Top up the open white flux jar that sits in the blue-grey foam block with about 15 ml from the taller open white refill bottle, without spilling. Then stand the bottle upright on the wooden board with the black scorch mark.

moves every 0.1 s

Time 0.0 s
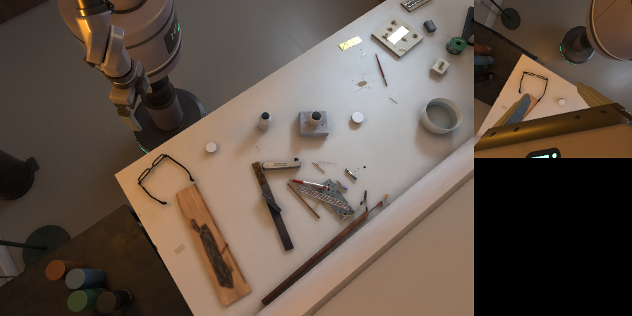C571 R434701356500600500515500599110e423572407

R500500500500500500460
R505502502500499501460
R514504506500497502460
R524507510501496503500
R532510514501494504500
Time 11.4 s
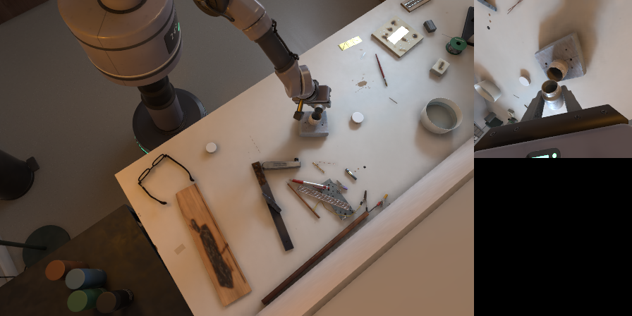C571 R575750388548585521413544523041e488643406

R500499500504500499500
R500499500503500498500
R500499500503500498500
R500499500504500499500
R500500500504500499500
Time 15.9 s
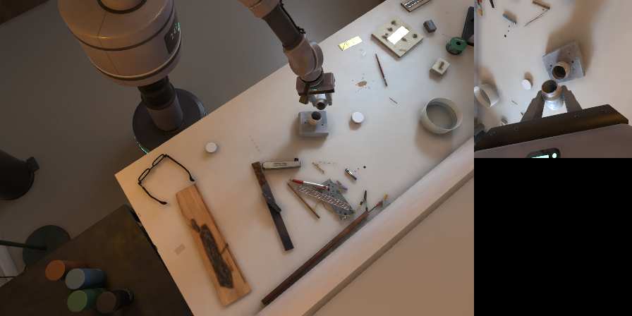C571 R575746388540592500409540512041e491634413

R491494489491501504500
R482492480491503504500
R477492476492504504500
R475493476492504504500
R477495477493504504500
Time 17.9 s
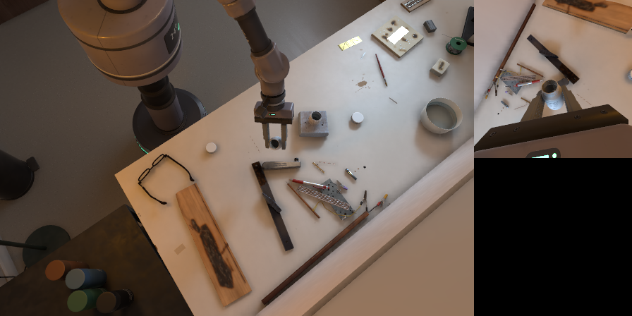C571 R530739343511586451404523518041e482618404

R466499466491505506500
R463500463490506508500
R460500462489506508500
R459500461489506508500
R459501461489506509500
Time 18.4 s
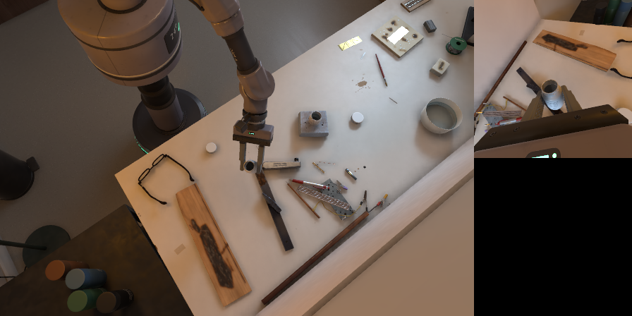C571 R509739322494577436404513525041e477621396

R459501460489507509500
R458503461489507509500
R459504461490506510500
R459505462490506510500
R459507463490506509500
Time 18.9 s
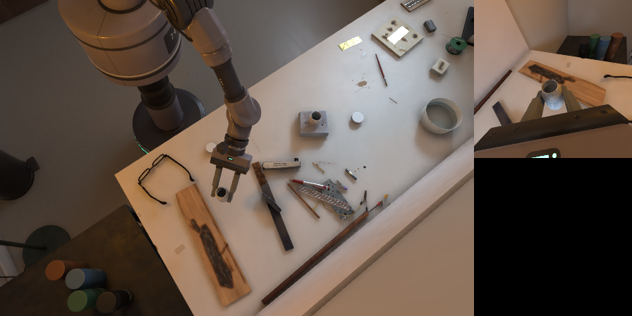C571 R486742301474562426406502535041e472633387

R461511464493506506500
R463515466496506503500
R469519472498504501500
R477520480499502501500
R487518488
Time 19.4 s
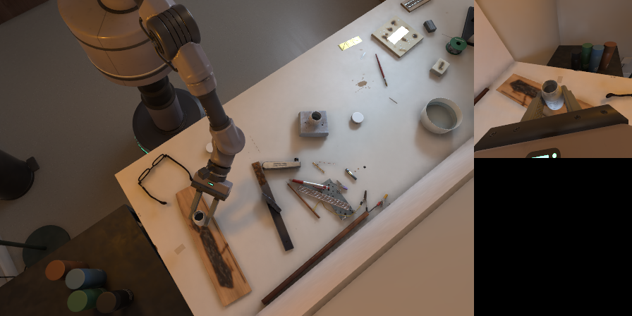C571 R470751286465557426409500542041e464650379

R494515494
R497510498
R499505500
R500502500
hold
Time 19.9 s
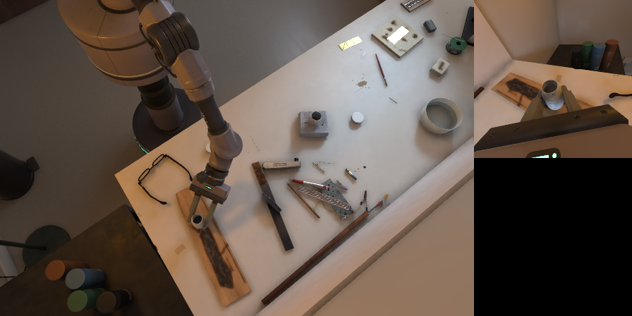C571 R469754285466557425409500542041e463655378

hold
hold
hold
hold
hold
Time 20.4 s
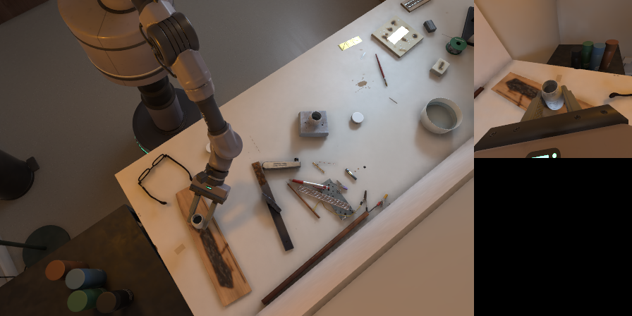C571 R469754285466557425409500542041e463655378

R500503500
R500506500
R500509500
R500509500
R500508500
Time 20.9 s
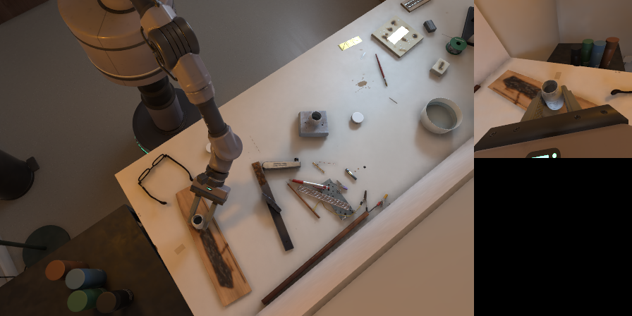C571 R469758285465557426409499542041e463659379

R501506500
R500504500
R500503500
hold
hold
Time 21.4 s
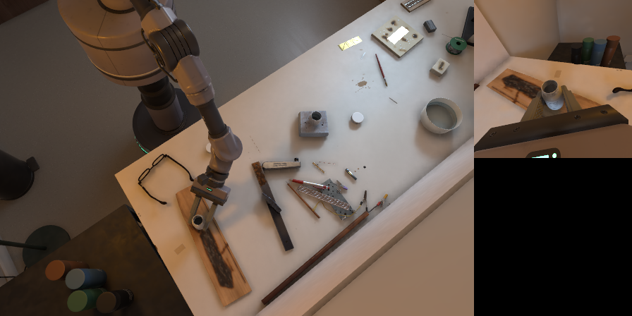C571 R469760285466557425409500542041e462661379

R500501500500500500525
hold
hold
hold
hold
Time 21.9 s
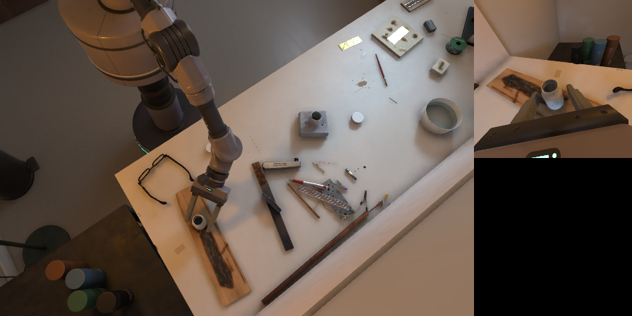C571 R469760285466557425409500542066e462662379

hold
R500499500
R501497502
R502495505
R504492509
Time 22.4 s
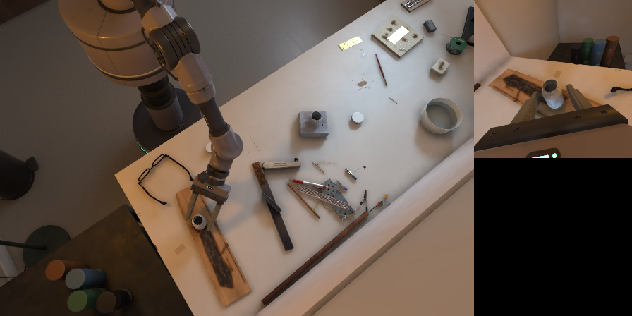C571 R470759286466557425409500541066e463660379

R505488511
R507481514
R508475516
R507471517
R506470516
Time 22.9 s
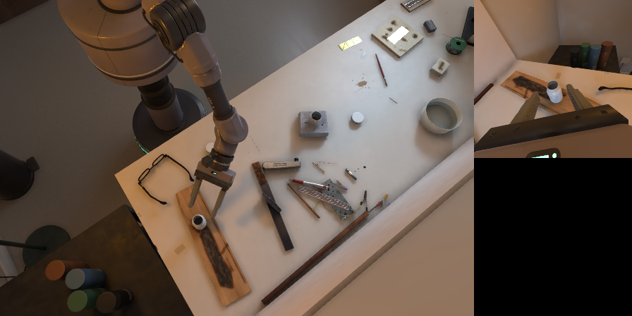C571 R474746295466557425409500541066e467644381

R505472512
R504477509
R502485506
R501491503
R501495501
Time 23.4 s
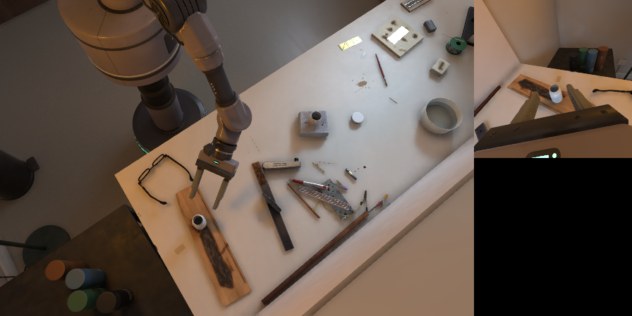C571 R476737298466557425409500541066e469633384

hold
hold
hold
hold
hold
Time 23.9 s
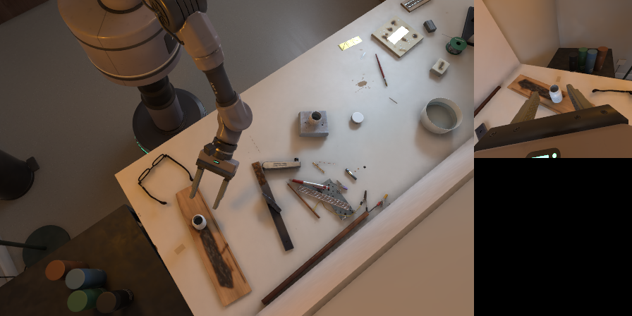C571 R476736298466557425409500542066e469632384

hold
hold
hold
hold
hold
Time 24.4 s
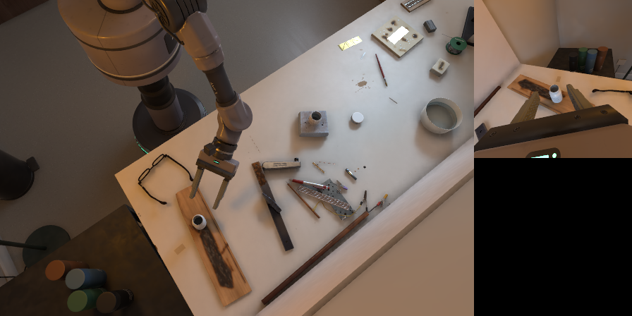C571 R476736298466557425409500542066e469633384

hold
hold
hold
hold
hold
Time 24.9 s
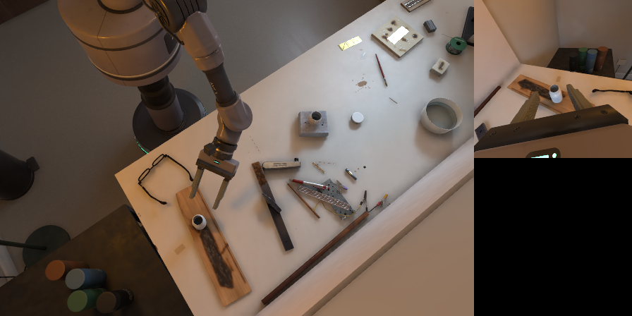C571 R476736298466557425409500542066e469633384

done
